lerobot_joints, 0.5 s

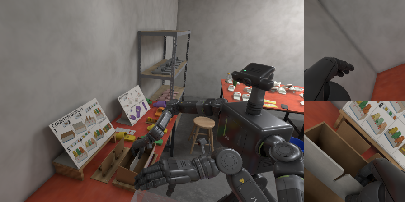R joints 69 48 -85 105 32 -77 86, 529 -247 103, 6 -3 -100, 93 -37 7, 0, tips 15 33 126, 21 47 120, 5 48 120, -10 41 65, -22 39 60. L joints 61 53 -29 122 41 -76 40, 531 255 426, 57 -6 -82, -82 9 -57, 96, tips 15 12 123, 21 -106 124, 4 -106 125, -13 -107 122, -28 -104 102. Torso joints 320. Base. Camera 619 619 867, -19 -90 -40, -98 20 2
{"right_j1.pos": 69.1, "right_j2.pos": 48.4, "right_j3.pos": -84.5, "right_j4.pos": 104.6, "right_j5.pos": 31.6, "right_j6.pos": -77.3, "right_j7.pos": 85.8, "right_grip.pos": 0, "right_thumb_x.pos": 15.0, "right_thumb_y.pos": 32.7, "right_thumb_z.pos": 126.3, "right_index_x.pos": 20.6, "right_index_y.pos": 46.9, "right_index_z.pos": 120.5, "right_middle_x.pos": 4.6, "right_middle_y.pos": 48.4, "right_middle_z.pos": 119.9, "right_ring_x.pos": -10.0, "right_ring_y.pos": 40.9, "right_ring_z.pos": 64.9, "right_little_x.pos": -21.7, "right_little_y.pos": 39.1, "right_little_z.pos": 59.7, "left_j1.pos": 61.0, "left_j2.pos": 53.5, "left_j3.pos": -28.7, "left_j4.pos": 121.6, "left_j5.pos": 41.0, "left_j6.pos": -76.2, "left_j7.pos": 39.6, "left_grip.pos": 100, "left_thumb_x.pos": 15.1, "left_thumb_y.pos": 12.0, "left_thumb_z.pos": 123.1, "left_index_x.pos": 21.1, "left_index_y.pos": -105.7, "left_index_z.pos": 124.2, "left_middle_x.pos": 4.0, "left_middle_y.pos": -106.2, "left_middle_z.pos": 125.3, "left_ring_x.pos": -12.5, "left_ring_y.pos": -106.9, "left_ring_z.pos": 121.5, "left_little_x.pos": -28.1, "left_little_y.pos": -104.4, "left_little_z.pos": 102.2, "t1.pos": 320.0, "forward.pos": 0.0, "left.pos": 0.0, "turn_left.pos": 0.0}

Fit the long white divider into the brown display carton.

{"right_j1.pos": 69.1, "right_j2.pos": 48.0, "right_j3.pos": -86.5, "right_j4.pos": 103.3, "right_j5.pos": 30.7, "right_j6.pos": -75.5, "right_j7.pos": 86.9, "right_grip.pos": 0, "right_thumb_x.pos": 14.3, "right_thumb_y.pos": 37.9, "right_thumb_z.pos": 125.1, "right_index_x.pos": 20.2, "right_index_y.pos": 42.3, "right_index_z.pos": 118.2, "right_middle_x.pos": 4.6, "right_middle_y.pos": 48.6, "right_middle_z.pos": 120.0, "right_ring_x.pos": -9.9, "right_ring_y.pos": 41.0, "right_ring_z.pos": 64.2, "right_little_x.pos": -21.5, "right_little_y.pos": 39.2, "right_little_z.pos": 59.8, "left_j1.pos": 61.2, "left_j2.pos": 53.5, "left_j3.pos": -28.7, "left_j4.pos": 121.6, "left_j5.pos": 41.1, "left_j6.pos": -76.3, "left_j7.pos": 39.5, "left_grip.pos": 100, "left_thumb_x.pos": 15.1, "left_thumb_y.pos": 12.0, "left_thumb_z.pos": 123.1, "left_index_x.pos": 21.1, "left_index_y.pos": -105.7, "left_index_z.pos": 124.2, "left_middle_x.pos": 4.0, "left_middle_y.pos": -106.2, "left_middle_z.pos": 125.3, "left_ring_x.pos": -12.5, "left_ring_y.pos": -106.9, "left_ring_z.pos": 121.5, "left_little_x.pos": -28.1, "left_little_y.pos": -104.4, "left_little_z.pos": 102.2, "t1.pos": 319.3, "forward.pos": 0.0, "left.pos": 0.0, "turn_left.pos": 0.0}
